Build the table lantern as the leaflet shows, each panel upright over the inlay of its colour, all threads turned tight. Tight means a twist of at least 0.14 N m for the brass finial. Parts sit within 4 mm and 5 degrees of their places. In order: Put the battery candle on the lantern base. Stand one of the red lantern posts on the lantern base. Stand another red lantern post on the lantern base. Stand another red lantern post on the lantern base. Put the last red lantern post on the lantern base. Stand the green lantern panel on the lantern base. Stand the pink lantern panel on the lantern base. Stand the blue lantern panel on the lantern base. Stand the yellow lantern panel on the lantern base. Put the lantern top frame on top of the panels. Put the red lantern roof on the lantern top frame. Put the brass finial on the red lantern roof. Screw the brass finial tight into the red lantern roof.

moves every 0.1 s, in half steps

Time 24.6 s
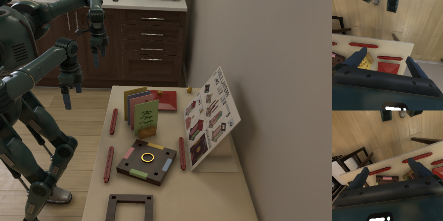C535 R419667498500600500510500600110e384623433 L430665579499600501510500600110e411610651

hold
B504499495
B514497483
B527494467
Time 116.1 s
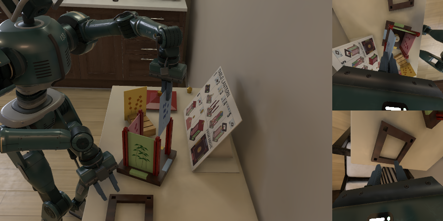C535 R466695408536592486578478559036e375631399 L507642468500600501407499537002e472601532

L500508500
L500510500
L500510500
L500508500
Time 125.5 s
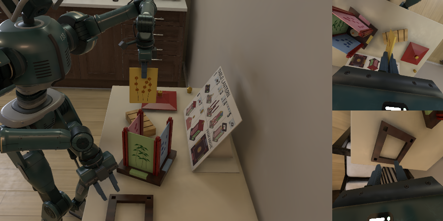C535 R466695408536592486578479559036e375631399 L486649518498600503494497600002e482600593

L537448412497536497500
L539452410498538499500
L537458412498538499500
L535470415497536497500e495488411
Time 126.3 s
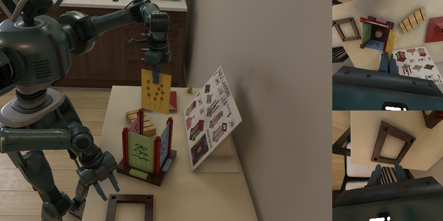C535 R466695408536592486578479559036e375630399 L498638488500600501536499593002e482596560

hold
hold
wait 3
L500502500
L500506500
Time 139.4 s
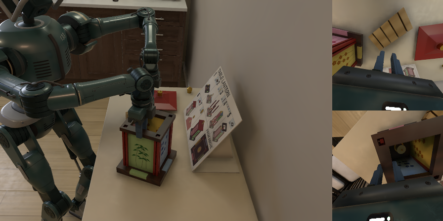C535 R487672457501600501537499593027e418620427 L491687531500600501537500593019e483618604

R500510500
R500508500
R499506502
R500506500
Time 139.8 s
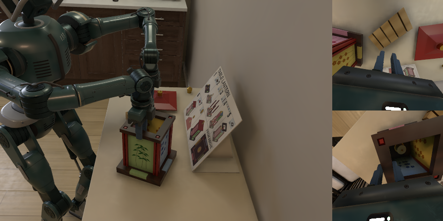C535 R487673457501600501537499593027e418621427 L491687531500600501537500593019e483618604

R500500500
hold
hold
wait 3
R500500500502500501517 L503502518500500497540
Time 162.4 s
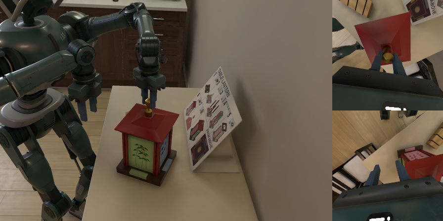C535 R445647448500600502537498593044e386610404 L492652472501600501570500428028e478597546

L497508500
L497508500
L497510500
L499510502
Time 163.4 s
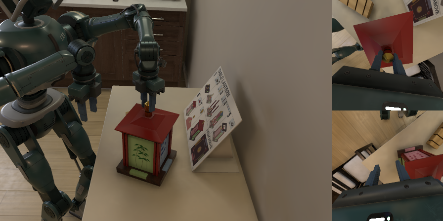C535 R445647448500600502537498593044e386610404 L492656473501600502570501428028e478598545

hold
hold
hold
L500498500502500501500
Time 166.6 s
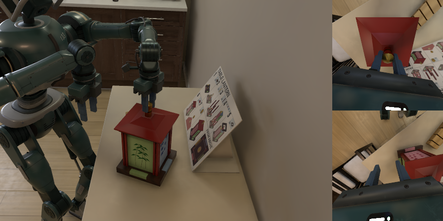C535 R445647448500600502537498593044e386610404 L492656473500600502565498576028e482611545

L498500499502594501500
L499500502502574501500
L499500502500540500500
L500500500501514498500
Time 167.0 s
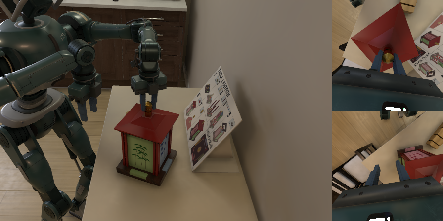C535 R445647448500600502537498593044e386610404 L492656473500600503591499541028e482612545

hold
hold
L500498500497500497510
L500498500497496497500
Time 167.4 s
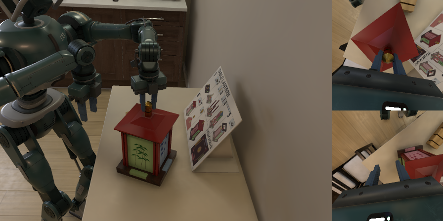C535 R445647448500600502537498593044e386610404 L492656473500600502592499540028e482612545

L502498501498474496500
L500500503500446497500
L499500502498420499500
L500500500497402500500e499488502
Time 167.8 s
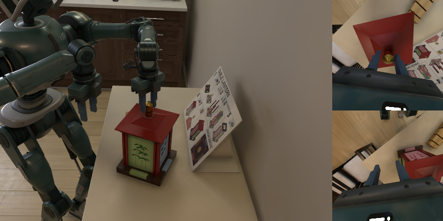C535 R445647448500600502537498593044e386610404 L492656473502600501564498577038e482612546

L500500500497396500500
L500500500498394499500
L500500500500394500500
L500500500498394499500
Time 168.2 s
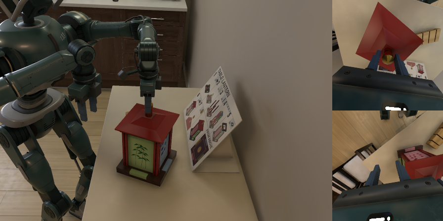C535 R445647448500600502537498593044e386610404 L492656473501600502491499600038e482609546

L500500500498394499500
L500500500497394500500
L500500500497392500500
L502500501498392499500
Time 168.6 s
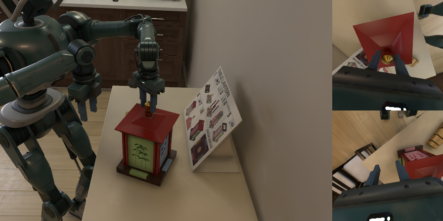C535 R445647448500600502537498593044e386610404 L492656473501600501423500563038e482608546

L500498500498394499500
L500498500498394499500
L500500500498394499500e496486502
L500502500497394500500
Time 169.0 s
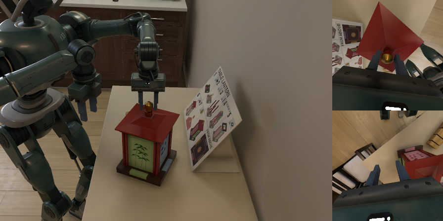C535 R445647448500600502537498593044e386610404 L492656473502600502400502499038e481606546

L500500500497394500500
L500500500498392499500
L501500498498392499500
L498500499498394499500
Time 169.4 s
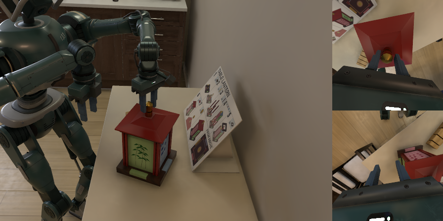C535 R445647448500600502537498593044e386610404 L492656473501600501438502422038e481604546

L500498500498394499500
L500498500498394499500
L500500500497394500500e494484501
L500500500497398500500
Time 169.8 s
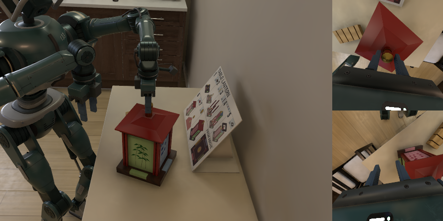C535 R445647448500600502537498593044e386610404 L492656473501600501511501401038e480602546

L500500500498412499500
L500500500500430500462
L500500500500460500500
hold
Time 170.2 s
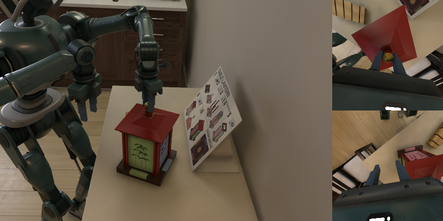C535 R445647448500600502537498593044e386610404 L492656473501600501551501414029e479600546

hold
L500500500500504500500
L500500500500526500500
L500500500500554500500
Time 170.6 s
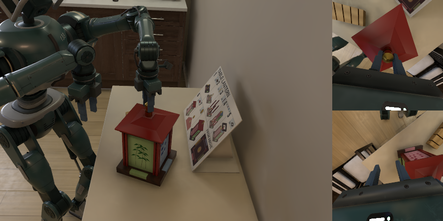C535 R445647448500600502537498593044e386610404 L492656473501600501539501408028e479600546

L500500500502580501500
L500500500502596501500
L500502500503604500500
L500502500503606500500
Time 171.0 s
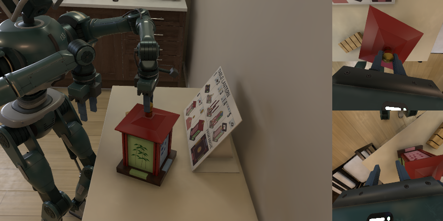C535 R445647448500600502537498593044e386610404 L492656473502600501469501405028e480603547

L500502500504606501500
L500502500504608501500
L500502500503608500500
L500502500503608500500
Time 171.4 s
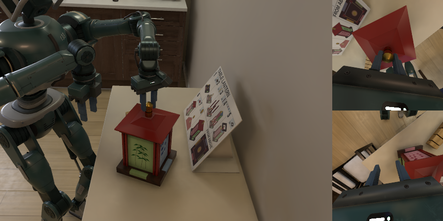C535 R445647448500600502537498593044e386610404 L492656473501600501410501455028e481606546

L500502500503606500500
L500502500503606500500e500502497
L500502500501608498500
L498502499501608498500
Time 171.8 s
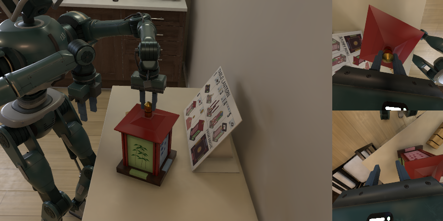C535 R445647448501600502537498593044e386610404 L492656473501600501405500532028e481607546

L500502500501606498500
L500502500503606500500
L500502500503606500500
L498502499503606500500
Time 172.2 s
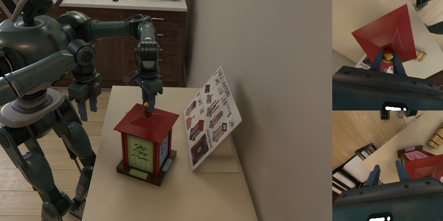C535 R445647448500600502537498593044e386610404 L492656473502600501457500590028e482609546

L500502500502606501500
L500502500502608501500
L499502502504606501500
L497502500504606501500
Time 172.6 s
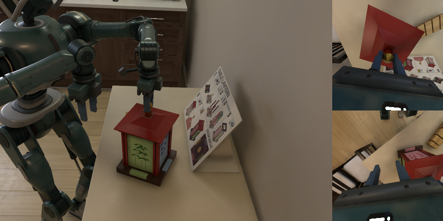C535 R445647448500600502537498593044e386610404 L492656473501600500534499594028e482611546

L497502500504606501500
L500502500504604501500
L500502500503588500500
L500502500501568498500
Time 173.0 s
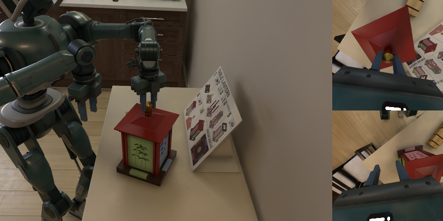C535 R445647448500600502537498593044e386610404 L492656473500600500586499551028e482612546

L500502500503540497500
hold
hold
hold
L502504501503500500510
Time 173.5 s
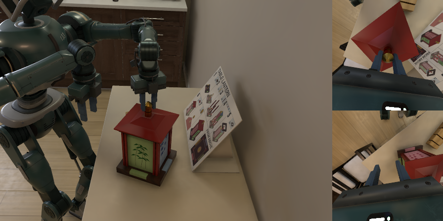C535 R445647448500600502537498593044e386610404 L492656473501600501592499540028e482612546

L500504503504494498500
L500504503503472497500
L502498501500446497500
L502498501500420497500e497488500
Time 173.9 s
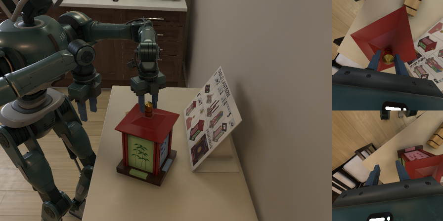C535 R445647448500600502537498593044e386610404 L492656473501600502582497557038e482612545

L500500500498402499500
L501500498498396499500
L501500498498394499500
L500500500497394497500
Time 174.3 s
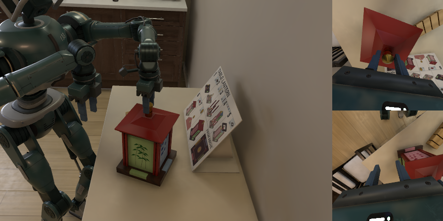C535 R445647448500600502537498593044e386610404 L492656473501600503521497598038e482610545

L500500500498392496500
L500500500498394499500
L500500500498394499500
L500500500498394499500
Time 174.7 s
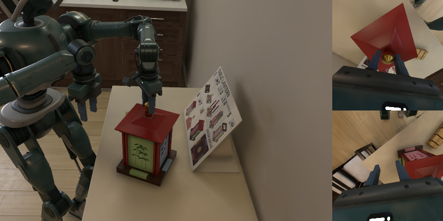C535 R445647448500600502537498593044e386610404 L492656473501600503445498583038e482609545

L500500500497394497500e497484503
L500500500497392497500
L500498500498392499500
L500500500498394499500
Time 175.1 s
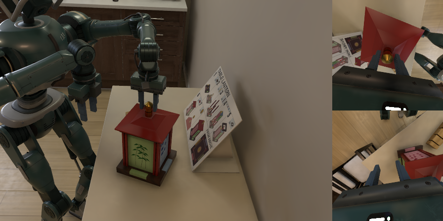C535 R445647448501600502537498593044e386610404 L492656473501600502402501519038e481607546

L500500500500394497500
L500500500500394497500
L498500499497394497500
L500500500497394497500
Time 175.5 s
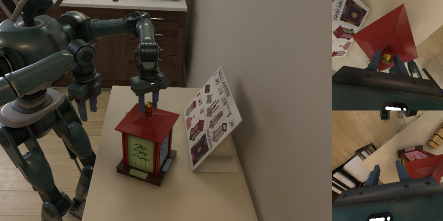C535 R445647448500600502537498593044e386610404 L492656473502600503418503444038e481605546

L500500500498394499500
L500500500498394499500
L500500500498392499500
L500500500497394497500
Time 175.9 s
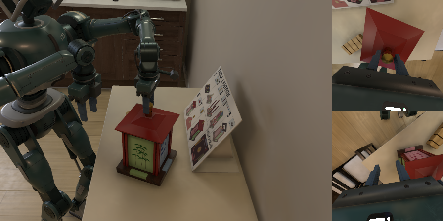C535 R445647448500600502537498593044e386610404 L492656473501600503482503402038e480603546

L500500500500396497500
L500500500500412497500
L500498500498430499462e494484498
L500500500498462499500
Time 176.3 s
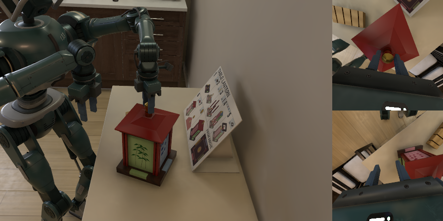C535 R445647448500600502537498593044e386610404 L492656473502600503546502411033e479601546

L500500500500486500500
hold
L500500500500504500500
L500500500500528500500
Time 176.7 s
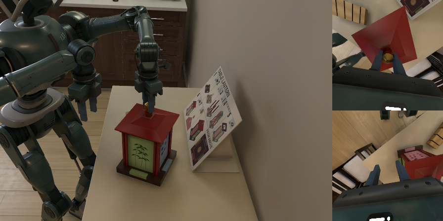C535 R445647448500600502537498593044e386610404 L492656473502600503551502414028e479600545

L500500500502554501500
L500500500502580501500
L499500502503598503500
L499500502503604503500
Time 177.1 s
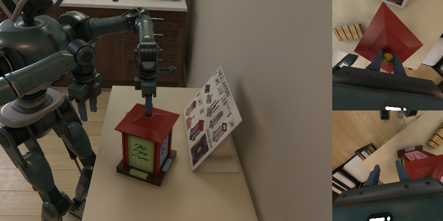C535 R445647448500600502537498593044e386610404 L492656473502600502498502400028e480602546

L500502500503604503500
L500502500503606503500
L499502502506608502500
L500502500504606501500
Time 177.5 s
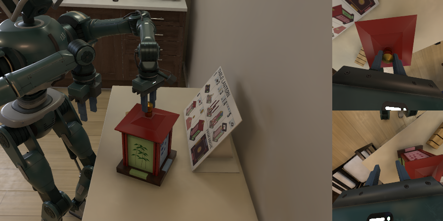C535 R445647448500600502537498593044e386610404 L492656473501600502428502431028e481605546

L500502500504606501500
L500502500503606500500
L500502500502606501500
L500502500502606501500
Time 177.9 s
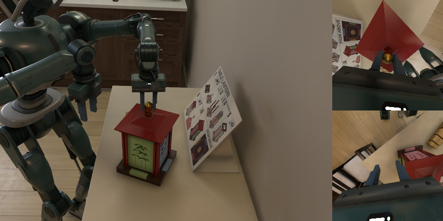C535 R445647448500600502537498593044e386610404 L492656473501600502400501503028e481607546

L500502500503606503500
L499502502503606503500
L498502499503608503500
L498502499503608503500
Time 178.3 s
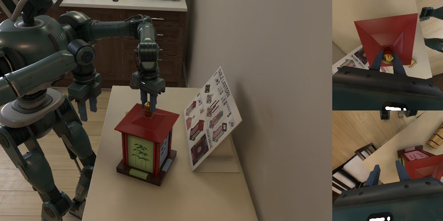C535 R445647448500600502537498593044e386610404 L492656473502600502432500573028e482609546

L499502502505608504500
L499502502505606504500e498498499
L500502500505606504500
L500502500505606504500
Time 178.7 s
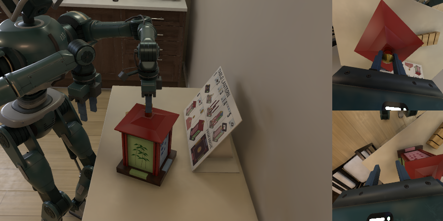C535 R445647448501600502537498593044e386610404 L492656473502600502504498600028e482609546

L499502502503606503500
L499502502504606501500
L500502500504604501500
L500502500504588501500
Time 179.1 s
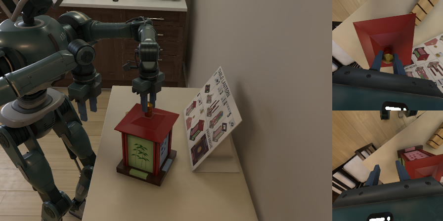C535 R445647448500600502537498593044e386610404 L492656473501600502573498568028e482611546

L500502500503570500500
L500502500503540500500
hold
L500502500501502498500
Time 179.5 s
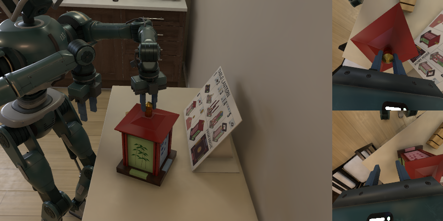C535 R445647448500600502537498593044e386610404 L492656473501600502591498540028e482612545

hold
hold
L500502500501498498510
L498502499501494498500
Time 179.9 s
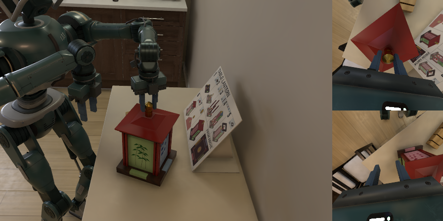C535 R445647448500600502537498593044e386610404 L492657473501600502591498541037e482612545

L500500500500472497500
L500498500500446497500
L500498500498420499500
L500500500498404499500
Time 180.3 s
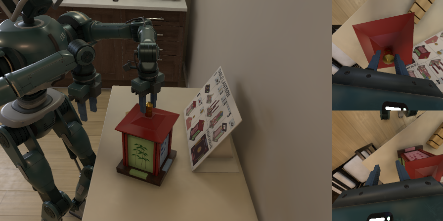C535 R445647448500600502537498593044e386610404 L492657473501600503571497571038e482611545

L502500501498396499500
L500500500497394497500
L500500500497394497500
L500500500498394499500
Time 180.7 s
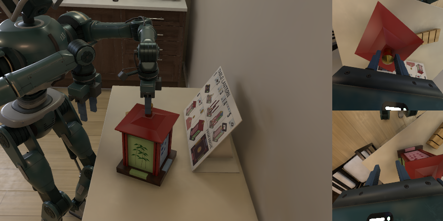C535 R445647448500600502537498593044e386610404 L492657473502600502491498600038e482611546

L500500500498394499500
L500500500498394499500e497486500
L500500500498394499500
L500500500497394497500
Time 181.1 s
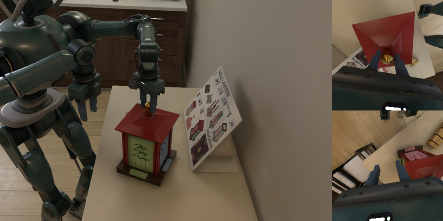C535 R445647448501600502537498593044e386610404 L492657473501600502423499563038e482608546

L500500500498394496500
L500498500498394499500
L498500499498394499500
L500500500498394499500
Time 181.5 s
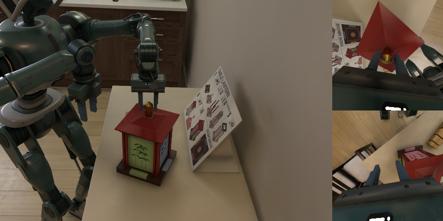C535 R445647448500600502537498593044e386610404 L492657473501600503400501500038e481607546

L500500500498392499500
L500500500497394497500
L500500500498394496500
L500500500498394499500
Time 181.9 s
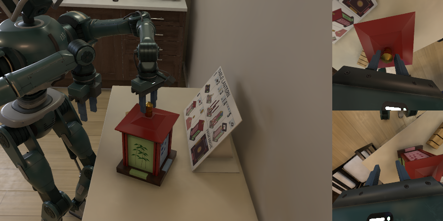C535 R445647448500600502537498593044e386610404 L492657473502600502438503422038e481605546

L500500500498392499500e494484498
L500500500498394499500
L500498500498396499500
L500500500498396499500
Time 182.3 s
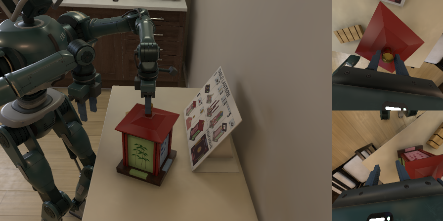C535 R445647448500600502537498593044e386610404 L492657473501600502502502400038e480602546

L500500500498410499500
L500500500498432499462
L500500500500462497500
hold
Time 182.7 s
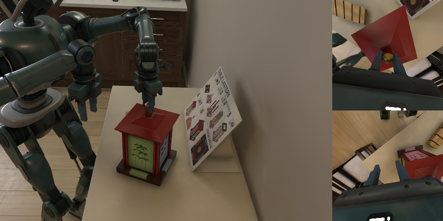C535 R445647448500600502537498593044e386610404 L492657473502600502551501414030e479601546

L500500500500498500500
L500500500500504500500
L500500500502526501500
L500500500502552501500
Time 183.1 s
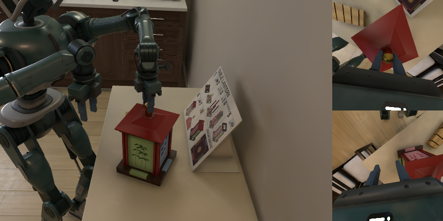C535 R445647448500600502537498593044e386610404 L492656473502600503545501411028e479601546

L500500500502576501500
L499500502503592503500
L499500502503600503500
L500502500503602503500
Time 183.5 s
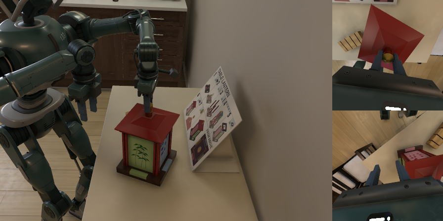C535 R445647448500600502537498593044e386610404 L492656473502600501473502404028e480603546

L500502500503602503500
L502502501504602501500
L500502500504602501500
L500502500504602501500
